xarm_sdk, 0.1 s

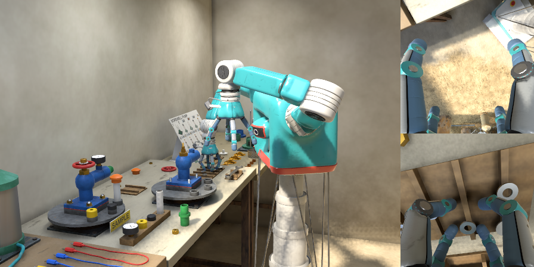R 297 -411 22, -1 1 -100, -99 -16 1, 43, tips 0 -28 123, 29 0 123, 0 28 123, -28 0 123. L 305 402 328, 0 0 -100, 0 -100 0, 126, tips 0 73 123, 73 0 123, 0 -73 123, -73 0 123. Base. Camera 481 1699 605, -6 -98 -19, -100 7 -2
right.set_servo_cartesian([297.3, -411.1, 22.5, 179.3, 0.9, -81.1])
right.set_gripper_position(291)
right.move_thumb(0.0, -28.3, 123.0)
right.move_index(28.5, 0.0, 123.1)
right.move_middle(0.0, 28.2, 122.9)
right.move_ring(-28.3, 0.0, 122.7)
left.set_servo_cartesian([304.5, 402.4, 327.9, -180.0, 0.1, 0.0])
left.set_gripper_position(850)
left.move_thumb(0.0, 72.7, 123.1)
left.move_index(72.8, 0.0, 123.1)
left.move_middle(0.0, -72.8, 123.1)
left.move_ring(-72.8, 0.0, 123.1)
base.move(0.0, 0.0, 0.0)

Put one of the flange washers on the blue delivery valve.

right.set_servo_cartesian([297.2, -411.2, 22.5, 179.3, 0.9, -81.1])
right.set_gripper_position(262)
right.move_thumb(0.0, -24.3, 123.0)
right.move_index(24.5, 0.0, 123.1)
right.move_middle(0.0, 24.2, 122.9)
right.move_ring(-25.3, 0.0, 122.7)
left.set_servo_cartesian([304.5, 402.5, 327.9, -180.0, 0.0, 0.0])
base.move(0.2, 0.0, 0.0)
